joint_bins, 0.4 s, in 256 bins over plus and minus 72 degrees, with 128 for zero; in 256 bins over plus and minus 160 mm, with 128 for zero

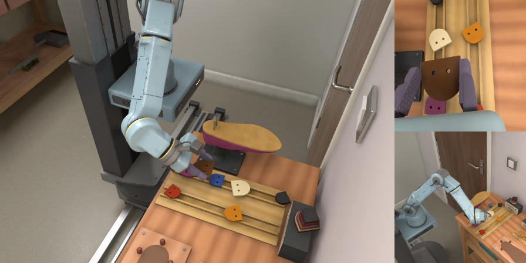R joints 49 39 -21 100 60 74 31, 439 -447 948, 77 12 -62, 15 -99 0, 54. Torso joints 468. Base. Camera 630 -936 1635, -27 65 -71, 92 39 1

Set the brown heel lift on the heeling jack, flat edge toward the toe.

120 104 123 152 130 119 134 157 128 128 128 128
